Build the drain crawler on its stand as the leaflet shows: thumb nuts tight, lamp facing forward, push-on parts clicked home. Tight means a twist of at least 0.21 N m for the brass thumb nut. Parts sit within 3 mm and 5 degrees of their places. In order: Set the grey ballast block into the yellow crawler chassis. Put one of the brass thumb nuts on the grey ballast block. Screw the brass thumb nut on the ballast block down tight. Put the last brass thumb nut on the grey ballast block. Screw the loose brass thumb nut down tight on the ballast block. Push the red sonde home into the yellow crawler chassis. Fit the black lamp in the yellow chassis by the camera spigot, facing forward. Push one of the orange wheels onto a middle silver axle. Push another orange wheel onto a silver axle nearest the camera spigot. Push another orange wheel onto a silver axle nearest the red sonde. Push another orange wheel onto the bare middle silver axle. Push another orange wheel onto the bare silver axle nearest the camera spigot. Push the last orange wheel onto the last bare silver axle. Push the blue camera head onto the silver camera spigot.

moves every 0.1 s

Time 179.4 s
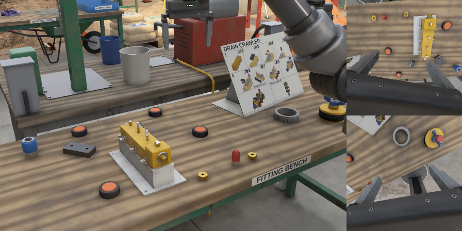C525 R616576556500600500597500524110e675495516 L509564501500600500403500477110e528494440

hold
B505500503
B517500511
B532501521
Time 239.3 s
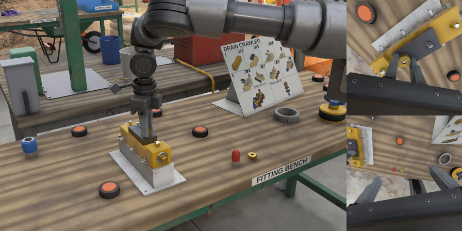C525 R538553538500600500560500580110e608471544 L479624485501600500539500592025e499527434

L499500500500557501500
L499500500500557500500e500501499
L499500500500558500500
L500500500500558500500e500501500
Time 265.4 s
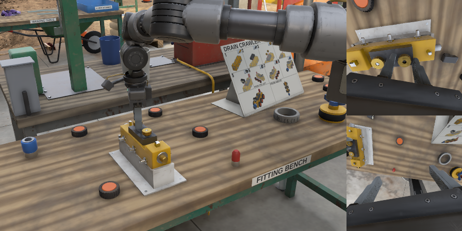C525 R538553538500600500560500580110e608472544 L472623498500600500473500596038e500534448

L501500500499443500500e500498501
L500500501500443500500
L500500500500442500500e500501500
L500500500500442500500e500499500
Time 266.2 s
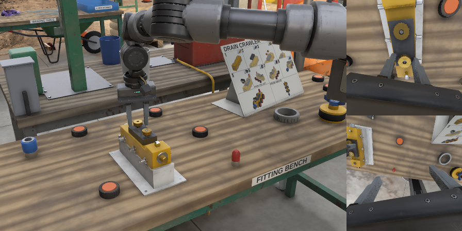C525 R538553538500600500560500580110e608471544 L471623498500600500405500470038e500534448

L500500500500442500500e500499500
L501500500500442500500e501498502
L501499500500442500500e500498499
L500499500500451500500
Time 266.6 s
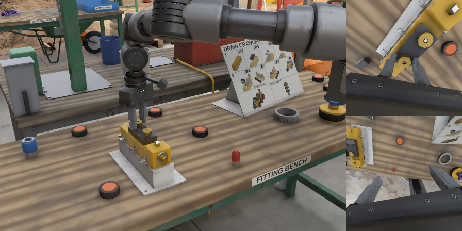C525 R538553538500600500560500580110e608472544 L472623498500600500455500411038e500534448

L500499500500471500500
hold
hold
L500500500500500500462
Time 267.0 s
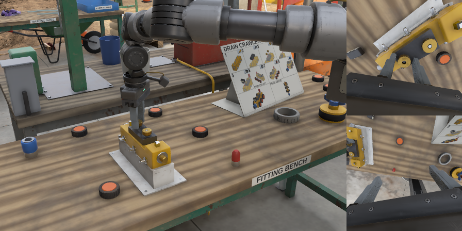C525 R538553538500600500560500580110e608472544 L472623498500600500470500404038e500535448

hold
hold
hold
L500500500500509500500
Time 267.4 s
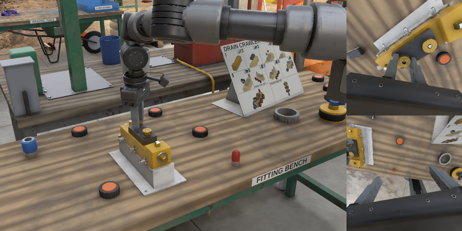C525 R538553538500600500560500580110e608472544 L472623498500600500470500405026e500535448

L500500500500529500500
L500500500500548500500
L500500500500556500500e502487504
L500500500500557500500
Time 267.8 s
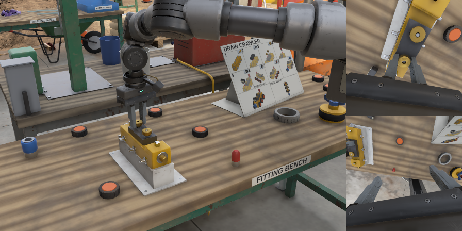C525 R538553538500600500560500580110e608472544 L471623498500600500418500442026e500532449

L500500500500557500500
L501500500500558500500
L501500500500558500500e501496502
L501500500500558500500e500500501
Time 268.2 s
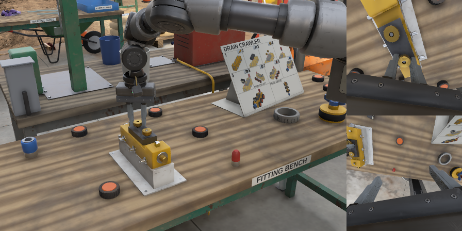C525 R538553538500600500560500580110e608472544 L471623498500600500400500508026e501528450

L501500500500558500500e499504499
L501500500500558500500
L501500500500558500500e500501500
L501500500500558500500
